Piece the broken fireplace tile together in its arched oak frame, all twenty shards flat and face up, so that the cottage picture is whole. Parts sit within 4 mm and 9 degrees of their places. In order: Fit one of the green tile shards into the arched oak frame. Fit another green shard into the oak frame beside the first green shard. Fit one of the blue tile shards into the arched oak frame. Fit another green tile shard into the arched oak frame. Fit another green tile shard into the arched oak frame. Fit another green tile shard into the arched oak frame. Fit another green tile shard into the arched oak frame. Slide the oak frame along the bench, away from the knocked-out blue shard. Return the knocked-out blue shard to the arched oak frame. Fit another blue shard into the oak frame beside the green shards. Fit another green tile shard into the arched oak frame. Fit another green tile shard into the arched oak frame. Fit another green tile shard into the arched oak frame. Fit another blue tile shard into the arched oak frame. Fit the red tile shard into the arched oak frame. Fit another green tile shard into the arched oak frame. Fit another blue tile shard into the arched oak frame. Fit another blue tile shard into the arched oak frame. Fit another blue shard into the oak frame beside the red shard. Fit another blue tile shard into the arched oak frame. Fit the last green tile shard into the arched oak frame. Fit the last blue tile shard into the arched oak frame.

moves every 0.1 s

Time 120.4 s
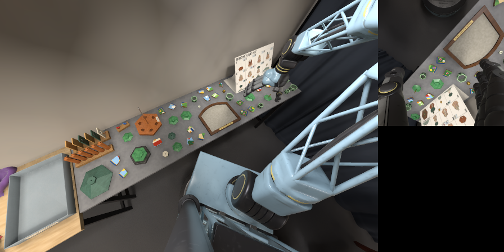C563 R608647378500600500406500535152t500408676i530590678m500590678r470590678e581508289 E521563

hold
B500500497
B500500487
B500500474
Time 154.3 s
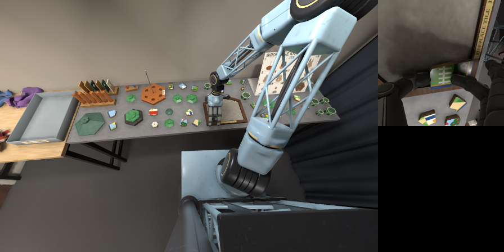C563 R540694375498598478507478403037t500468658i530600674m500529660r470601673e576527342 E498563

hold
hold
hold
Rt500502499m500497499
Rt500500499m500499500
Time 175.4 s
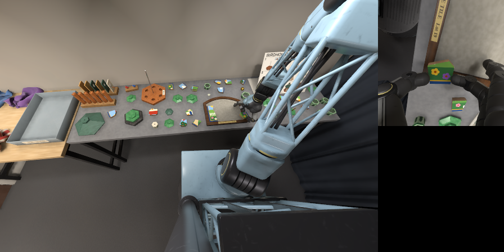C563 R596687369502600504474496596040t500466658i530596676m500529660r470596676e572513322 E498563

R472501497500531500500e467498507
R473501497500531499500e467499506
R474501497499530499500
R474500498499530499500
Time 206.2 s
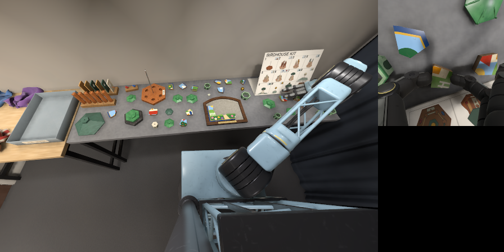C563 R713697413482598503403481518035t500470658i530620661m500528660r470624657e642588342 E498563

R500500499i500495504r500493506
R500496500t500502499i500494504m500497499r500492506
R500493500t500503499i500495504m500496499r500492506
R500489500i500494504r500492506
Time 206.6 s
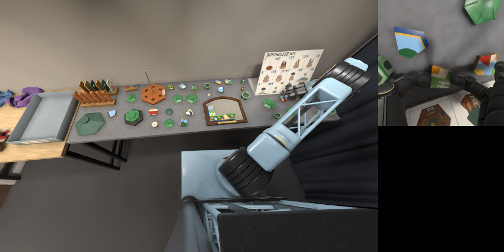C563 R713696413482598503403481518035t500469658i530614666m500527660r470615665e642587342 E498563

R500487500i500493504m500495499r500492505
R500485500t500503499i500496502r500492505
R500488500i500495503r500493504
R500493500t500504499i500494504r500493504
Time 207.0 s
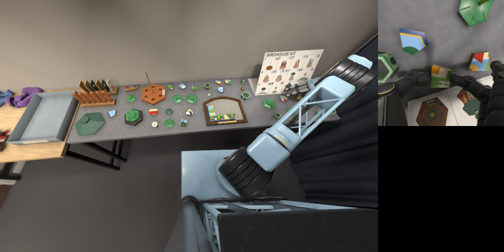C563 R713690413482598503403482518034t500470658i530607670m500527660r470605671e641584341 E498563

hold
hold
R500497500i500499500m500494498
R500494500
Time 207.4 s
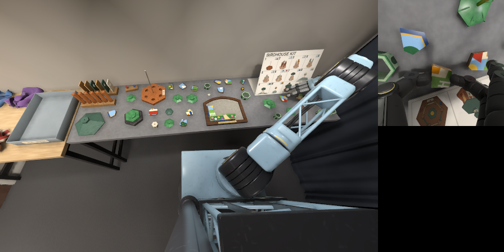C563 R713690413482598503403482518034t500470658i530602674m500527661r470601673e641584341 E498563

R500490500
R499488500500501500500i500498500
R496487499500504500500
R491488498500509500500
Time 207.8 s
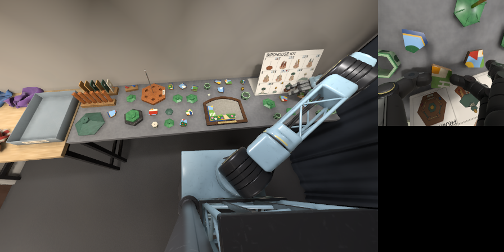C563 R712686413482598504404482520034t500470658i530600673m500527661r470601674e640581341 E498563

R480489495500518500500
R470490493500526500500
R462490491500531500500
R457490489500533500500
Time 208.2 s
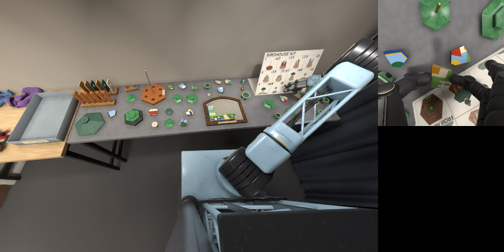C563 R702682411484598510416481550034t500470658i530599673m500527661r470601674e632563338 E498563

R452492488500534501500
R448492488500536501500e456451497
R444492487500539500500
R441492487500540500500
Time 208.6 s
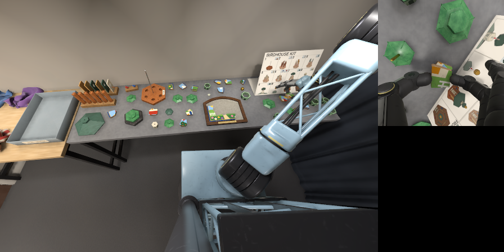C563 R681679406491598517452480586034t500470658i530599673m500527661r470601674e614542336 E498563

R441493486500540500500
R444495486499539501500
R448496489499536501500
R452496491499532500500
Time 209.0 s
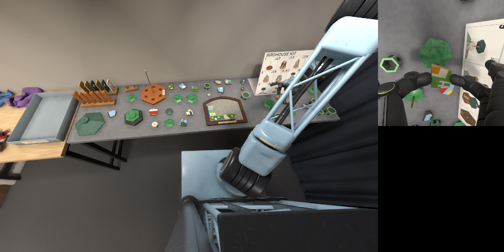C563 R658677401501598520505480598034t500470658i530599673m500527661r470601674e593528335 E498563

R455497491500530500500
R457499492500529500500e460486499
R460499491499527500500e465488497
R461500492499526500500e467489498
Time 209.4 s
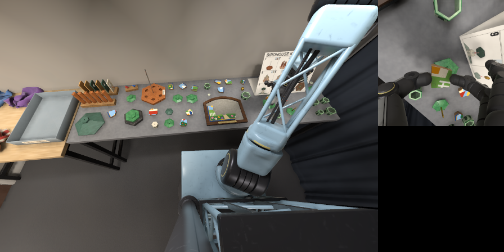C563 R641676397510598519545479587034t500470658i530599673m500527661r470601674e577521334 E498563

R461499493499527500500e466491499
R461500493499527500500e465493501
R462501493499526499500e463495502
R463502493499526499500e463497503
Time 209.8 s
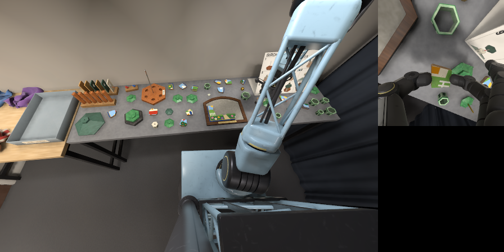C563 R625676394516598514574479564034t500470658i530599673m500527661r470601674e563518334 E498563

R462502493500526500500e462499503
R462502492500526500500e463500502
R462502493499526499500e464501502
R462503493499526499500e466502502
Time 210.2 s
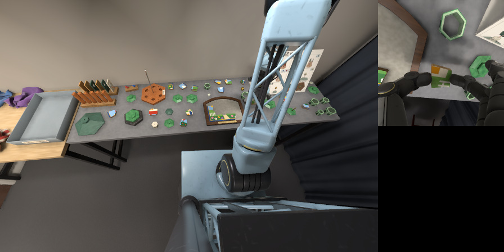C563 R610677390520598507592479532034t500470658i530599673m500527661r470601674e548517334 E498563

R462504493499527500500e468502502
R461504492499528500500e471503501
R461505492499528500500e470504501
R459505492499529499500e465506502
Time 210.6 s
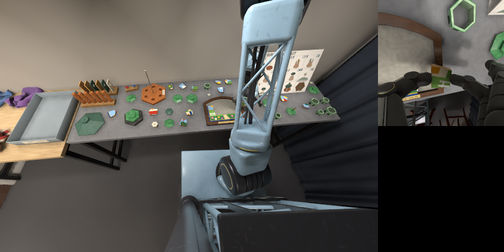C563 R594679387521598498598479494034t500470658i530599673m500527661r470601674e535518335 E498563

R456506492499531499500e460509503
R454506491500533500500e458510502
R449508490500537500500e456512502
R443510489499541500500m500494497e455514501
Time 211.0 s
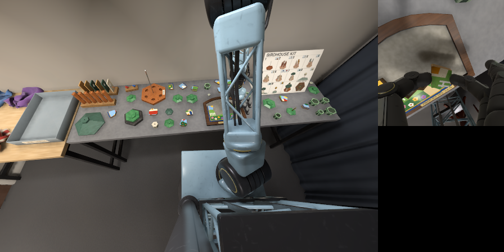C563 R575681383519598489584478450034t500470658i530599673m500527661r470601674e518522335 E498563

R443512489499543500500
R449512490499542500500
R464512492499533501500
R479512496499520501500
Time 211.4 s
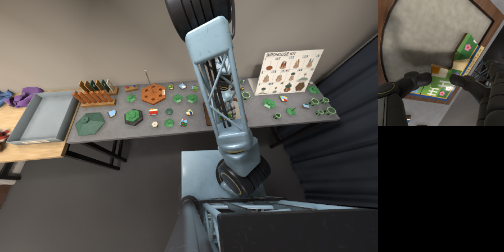C563 R554686378510597479544477413034t500470658i530599673m500527661r470601674e503529335 E498563

R492509499500509501500
R498504500500503501500
hold
hold
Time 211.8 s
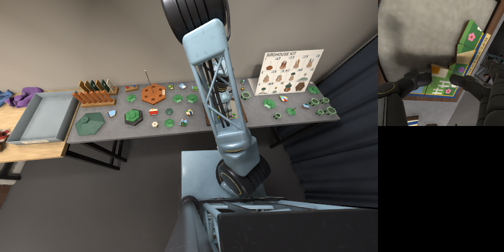C563 R552689378508597478536477410034t500470658i530599673m500527661r470601674e502530337 E498563

R501502500499500500500
R501505500498501500500
R500507500
R500507500
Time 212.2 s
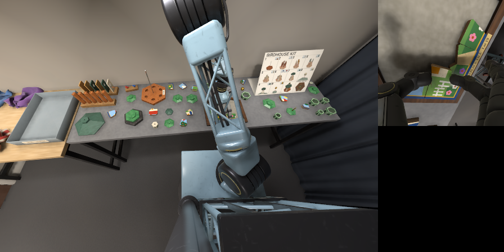C563 R552690378507597477536476410034t500470658i530599673m500527661r470601674e502532339 E498563

R500505499
R501504500
R501504500500501499500
R500504500
